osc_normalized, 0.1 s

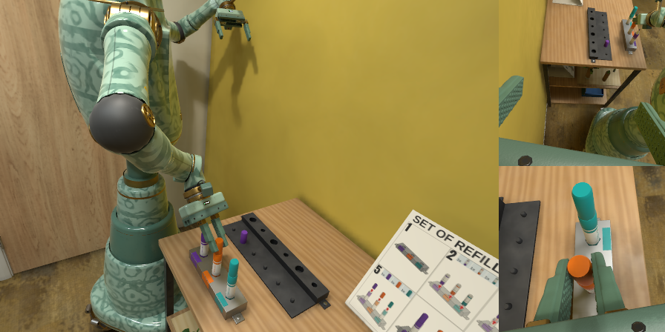R 228 -470 131, 36 -61 -70, -87 -50 0, 20. L 361 244 563, 16 -75 -64, -98 -18 -3, 110. Base. Camera 120 -985 636, 26 85 -46, 97 -23 12

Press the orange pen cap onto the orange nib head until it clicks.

[-0.003, -0.002, 0.013, 0.000, 0.000, 0.000, 1.00, 0.000, 0.000, 0.000, 0.000, 0.000, 0.000, -1.00, 0.000, 0.000, 0.000]
